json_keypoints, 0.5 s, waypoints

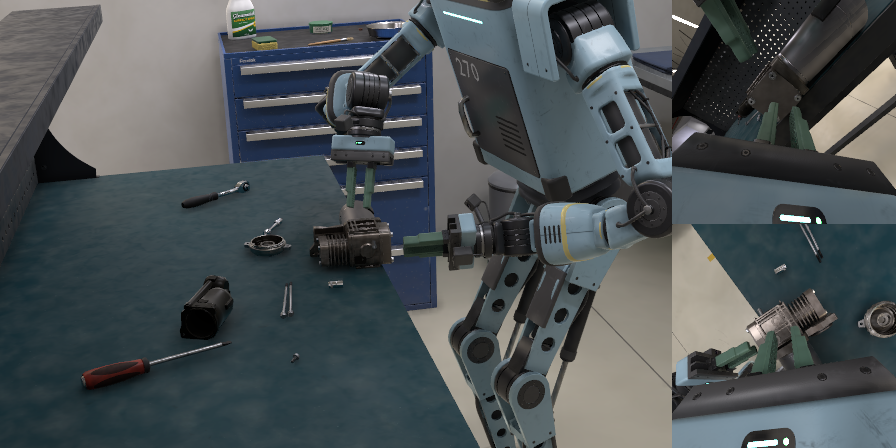R 406 105 115, 25 35 -90, 83 -56 1, 21. L 322 144 24, 96 -29 -3, -16 -45 -88, 18. Base. Camera 969 1721 697, -29 -89 -34, -95 32 -5
{"right": {"points": [375.4, 62.5, 223.1, 389.3, 116.3, 114.8, 422.7, 93.4, 115.3]}, "left": {"points": [207.6, 178.6, 27.1, 319.2, 135.1, 6.9, 325.4, 152.0, 40.1]}, "base": [0.0, 0.0, 0.000]}

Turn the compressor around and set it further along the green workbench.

{"right": {"points": [377.5, 1.4, 204.4, 332.5, 69.8, 99.0, 446.2, 44.5, 98.5]}, "left": {"points": [257.8, 287.1, 90.8, 351.7, 212.4, 71.5, 369.5, 239.4, 91.1]}, "base": [0.1, 0.1, 0.000]}
